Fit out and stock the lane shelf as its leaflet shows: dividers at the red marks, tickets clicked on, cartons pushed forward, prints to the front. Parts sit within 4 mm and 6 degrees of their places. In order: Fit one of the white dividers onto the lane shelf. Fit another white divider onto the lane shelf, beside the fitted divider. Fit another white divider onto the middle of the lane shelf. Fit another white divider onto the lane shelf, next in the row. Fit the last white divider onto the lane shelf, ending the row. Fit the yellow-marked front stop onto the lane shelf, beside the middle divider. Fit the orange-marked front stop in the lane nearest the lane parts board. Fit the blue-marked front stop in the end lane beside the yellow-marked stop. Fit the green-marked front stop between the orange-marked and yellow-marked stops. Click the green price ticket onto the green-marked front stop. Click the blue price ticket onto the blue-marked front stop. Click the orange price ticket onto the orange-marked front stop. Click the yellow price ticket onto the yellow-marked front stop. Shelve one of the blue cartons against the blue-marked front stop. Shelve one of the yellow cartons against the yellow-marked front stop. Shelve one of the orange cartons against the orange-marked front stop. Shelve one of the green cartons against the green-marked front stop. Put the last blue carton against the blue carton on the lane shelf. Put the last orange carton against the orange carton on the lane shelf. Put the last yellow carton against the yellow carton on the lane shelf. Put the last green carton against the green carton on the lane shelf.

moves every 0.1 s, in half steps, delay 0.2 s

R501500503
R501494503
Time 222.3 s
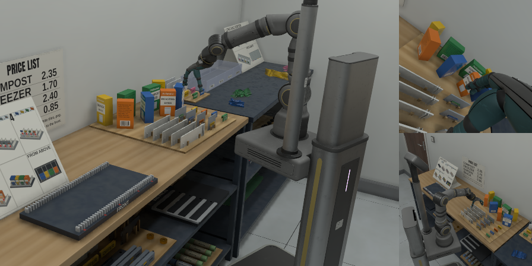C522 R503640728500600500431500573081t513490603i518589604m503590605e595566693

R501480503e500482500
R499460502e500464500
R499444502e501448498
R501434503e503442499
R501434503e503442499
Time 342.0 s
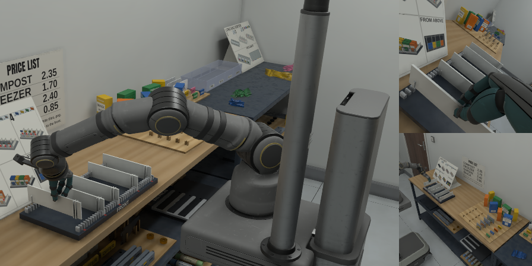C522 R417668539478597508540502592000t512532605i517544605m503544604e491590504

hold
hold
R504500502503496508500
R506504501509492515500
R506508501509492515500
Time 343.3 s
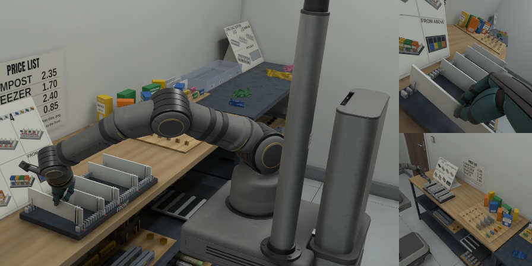C522 R418672540471595511537501593000t512532605i517544605m503544604e492590500

hold
hold
R502500501
hold
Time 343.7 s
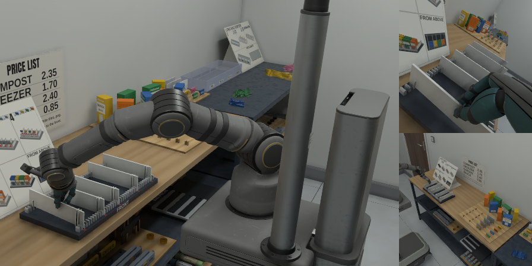C522 R419673539470595511537501593000t513532605i517544605m503544604e493590500

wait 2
R502498501500498500500
R504500502
R501502503497498497500
R498504504497498492500
R496508505494500489500
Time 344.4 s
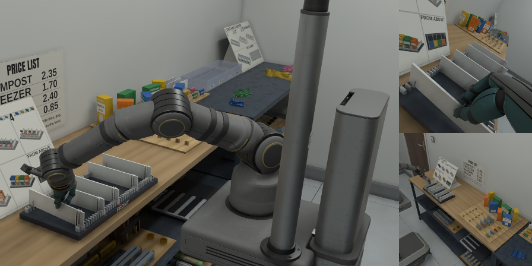C522 R419673539471595511536501593000t513532605i517544605m503544604e493590500

R496510505494500489500
R496510505495500491500
R497508503
R499506502
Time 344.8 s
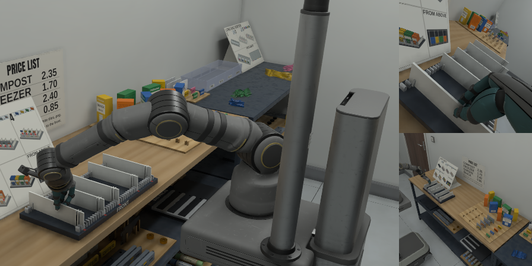C522 R418675539476597508536501593000t513532605i517544605m503544604e491592502

hold
hold
hold
Rt498488500i500509501m499512502
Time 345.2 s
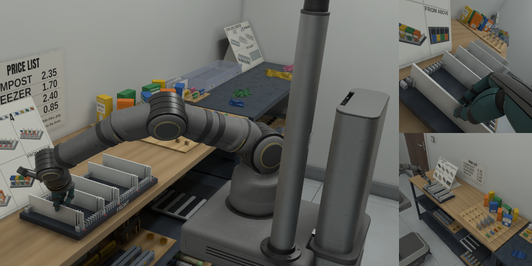C522 R418676539477597507536502593000t513532605i517544605m503544604e490593502

R501500503t498486498i499510500m499512501
Rt499486498m500512501
Rt499492499i500505500m500504501
Rt499500500i501500500m501499500
Rt499504501m501497500
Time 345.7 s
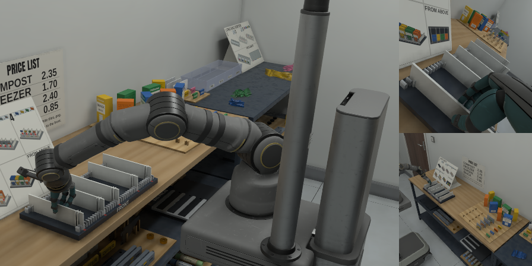C522 R418676540477597507536502593023t511519603i517554605m502556605e490593502

Ri501498500
hold
Rm500499500
hold
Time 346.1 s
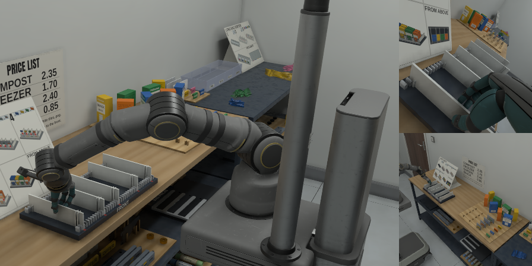C522 R418676540477597507536502593017t510523604i518552605m503553605e490593502

Rt500501500
hold
hold
hold
hold
R500498500
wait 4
R501484503
R501464503
R503440508497498497500
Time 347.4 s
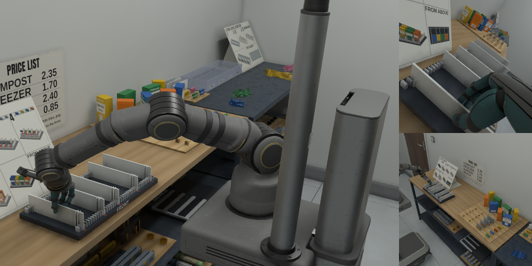C522 R418675539477597507536502593016t510523604i518552605m503552605e491593502

R507420518492496492500
R520402544483488484500
R533390571472482475500
R547386594460474467500
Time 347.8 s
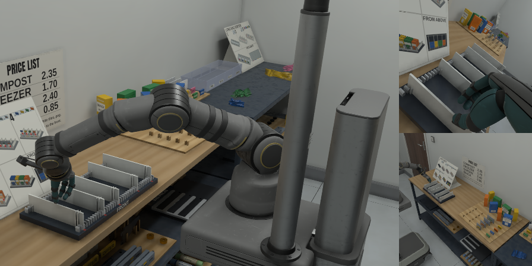C522 R419665541480598504534503594016t510523604i518552605m503552605e493586505

R554388608452466464500
R564402619446458468500
R572418627441452475500
R580436632440446487500
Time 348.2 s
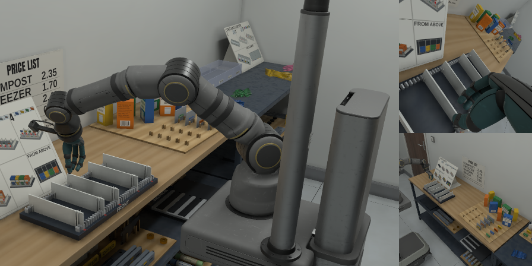C522 R427648556499598479521520596016t510523604i518552605m503552605e498574520

R585448637442442499500
R591460639448438510500
R595472639455436520500
R599484638465438531500
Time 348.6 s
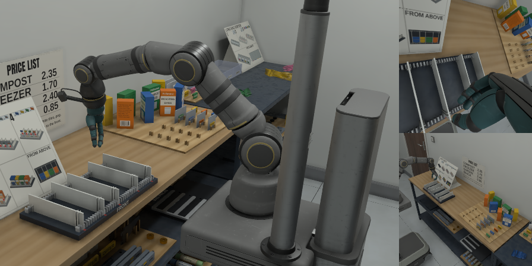C522 R440639575513587452495549587016t510524604i518552605m503552605e505569537

R602492637477440538500
R605502635491442542500
R607508631501446544500
R611518626512450542500
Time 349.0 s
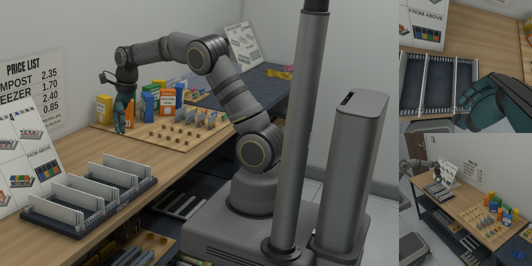C522 R456637596516581443459557571016t510524604i518552605m503552605e514567550

R613524622519454541500
R617532618527460538500
R619540612534464532500
R620548606540468528500
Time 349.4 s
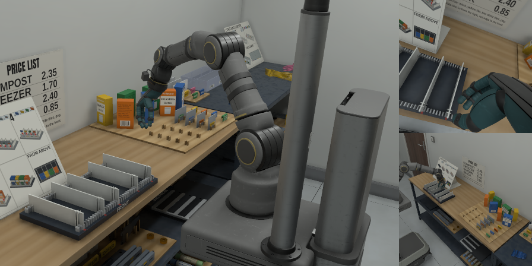C522 R473640615510588453431540560016t510524604i518552605m503552605e525566558

R621558598543470523500
R619572588545474517500
R614584579543478512500
R605590569540482508500
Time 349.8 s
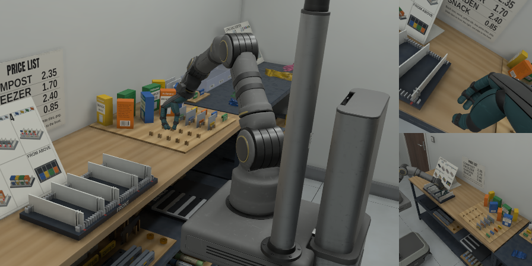C522 R491649632503597474418517554016t510524604i518552605m503552605e535567564

R594586560537486505500
R576570546529488504500
R556552533523492503500
R533530519
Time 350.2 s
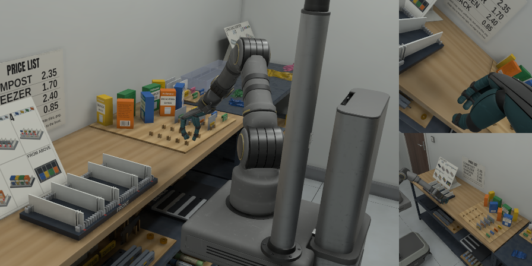C522 R506662642501600494413504548016t510524604i518552605m503552605e543572571

hold
hold
hold
hold
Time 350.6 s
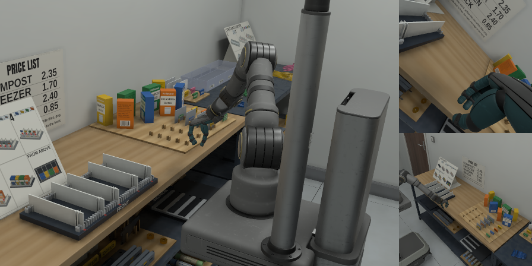C522 R511666645500600500412500547016t510524604i518552605m503552605e547574573

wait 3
R498500499
hold
hold
R498500499 B501498500
B503492500
B506482500
B509472500
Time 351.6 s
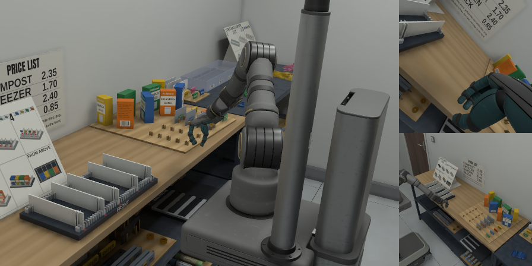C522 R511666645500600500412500547016t510523604i518552605m503552605e547573574

B512462501
B514454501
B517448500
B519443500
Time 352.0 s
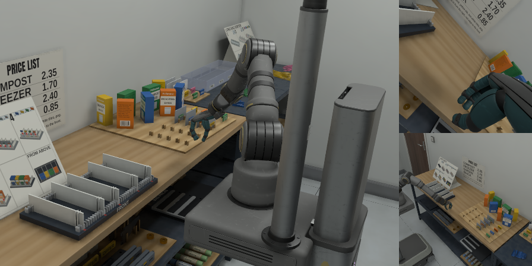C522 R513666661500600500412500547016t510524604i518552605m503552605e549573590

B520438501
B521434501
B521433501
B521434501
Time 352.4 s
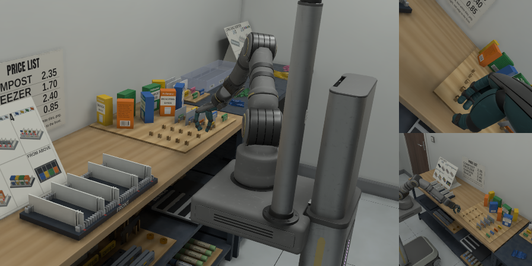C522 R516666688500600500411500547016t510523604i518552605m503552605e553573617

B521435501
B520438500
B519443500
B517449501
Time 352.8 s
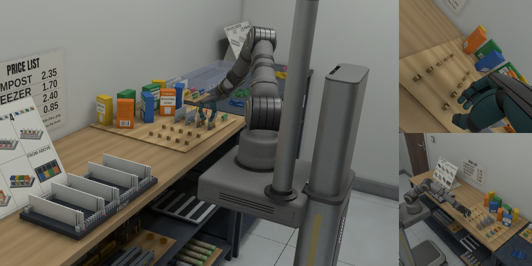C522 R520667717500600499411500546016t510524604i518552605m503552605e557573645

B514456501
B511465500
B508474500
B505483500
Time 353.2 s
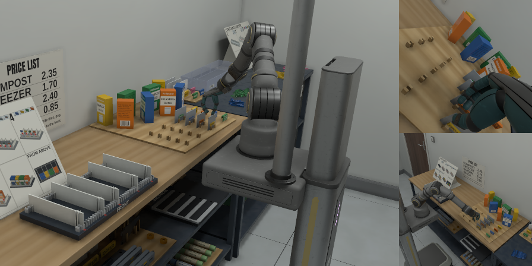C522 R523667736500600499411500546016t510524604i518552605m503552605e559574665

hold
hold
hold
hold
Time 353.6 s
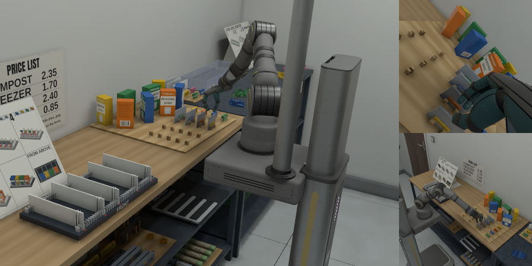C522 R523666741500600500411500546016t510524604i518552605m503552605e560573669

R499500502
hold
hold
R504512506
R510526513500502500500
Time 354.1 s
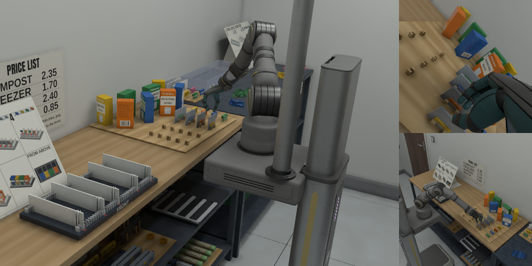C522 R523666740500600500411500546016t510524604i518552605m503552605e560574669

R511540516
R510548513
R505546509
R503542503
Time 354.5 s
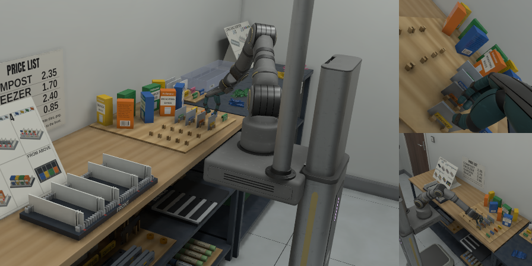C522 R525671742500600499412500547016t510524604i518552605m503552605e561577672

R502528501
R500516500
hold
hold
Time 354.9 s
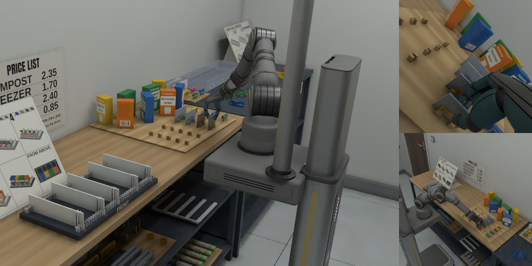C522 R525677743500600499412500547016t510524604i518552605m503552605e561580674

hold
Rt501506500i500493500m500494500
Rt501510500i500491499m500491498
hold
Rm500496499
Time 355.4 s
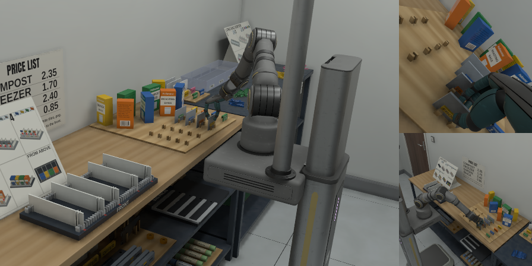C522 R525677743500600500412500547007t511528604i518547605m503548605e561580674

Rt500504500i499498500
Rt501506499i499497500m501498500
Rt501508498i499496499m501497499
Rt501509497i499495498m501496498
Rt502510496i499495497m501495497
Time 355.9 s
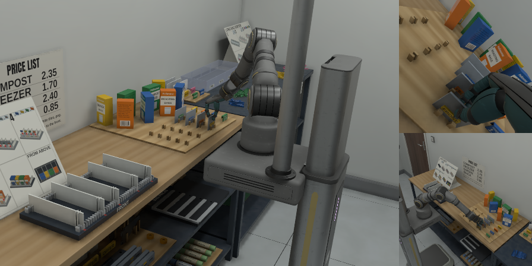C522 R525677743500600500412500547000t511532605i517545605m504545605e561580674

Ri500496497m500495496
hold
hold
hold
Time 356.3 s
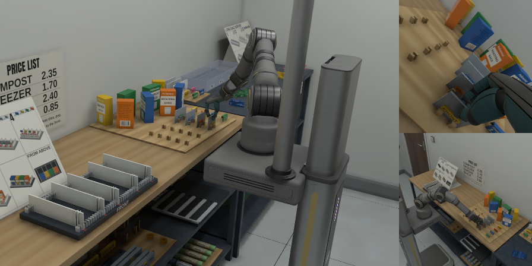C522 R525677743500600500412500547000t512532604i517544604m504544603e561580674

R500482500
R500464500
R500450500
R498448499
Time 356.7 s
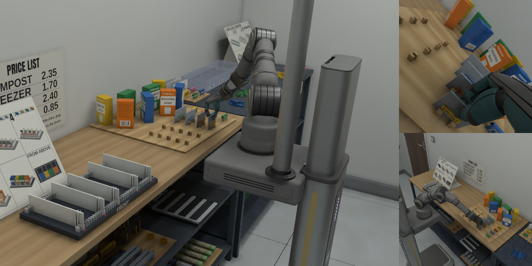C522 R525675743500600500412500547000t512532604i517545604m504544603e561579673

R498462499
R498478499
hold
hold
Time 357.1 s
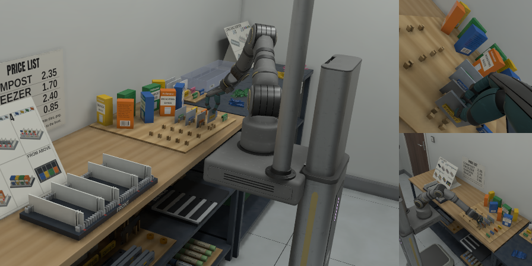C522 R525669743500600500412500547000t512532604i517545604m504544603e561576671

hold
R486488492499500497500
R468476482495498496500
R441456464490498493500
R419438450486496492500
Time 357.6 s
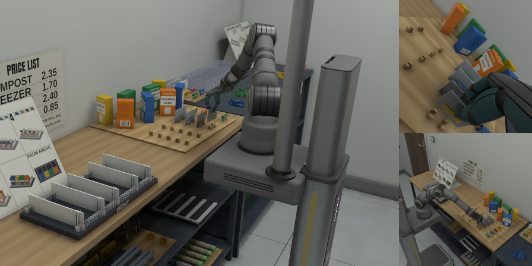C522 R524668742500600499412501547000t512532604i517545604m504544603e559575670

R398424434482494490500
R384416424481494489500
R378414415480494487500
R375418405480496485500
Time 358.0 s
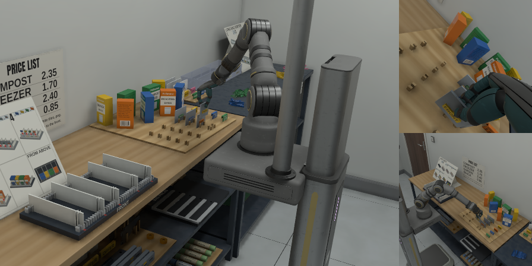C522 R512658734505600492411508545000t512532604i517545604m504544603e551569663

R375428396483496484500
R376436388486496483500
R377446382488496482500
R382452375491498481500
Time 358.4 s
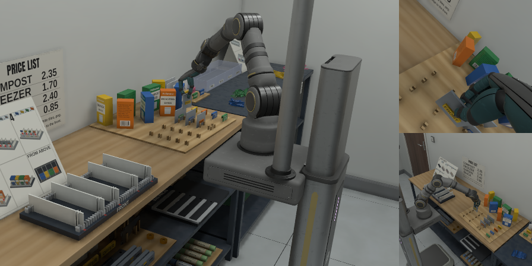C522 R493646720512598482411519541000t512532604i517545604m504544603e543564654

R385458368493498482500
R392464362494498482500
R397468356498500484500
R402472353502500486500
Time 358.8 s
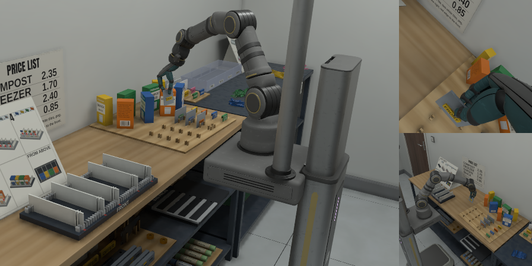C522 R475639700522595478412530538000t512532604i517545604m504544603e536562646

R409476348506500487500
R415480344507500490500
R423486339509500495500
R431490336510502498500
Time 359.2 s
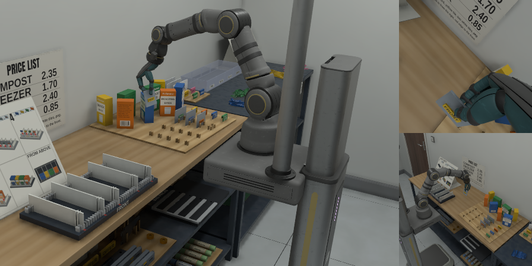C522 R460634677530593479415536538000t512532604i517545604m504544603e532561637

R439494332511502500500
R444496330511500505500
R452502327510500507500
R461508327509500510500
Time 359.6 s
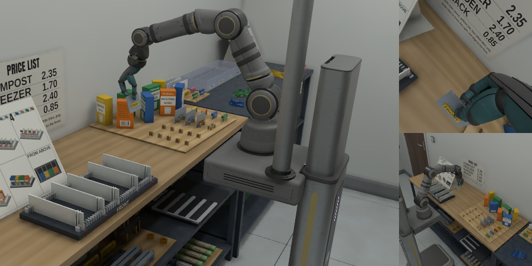C522 R449633652532593484416536541000t512532604i517545604m504544603e529560628

R470514326507498514500
R477518325506498518500
R486522324503498519500
R494528326502498520500
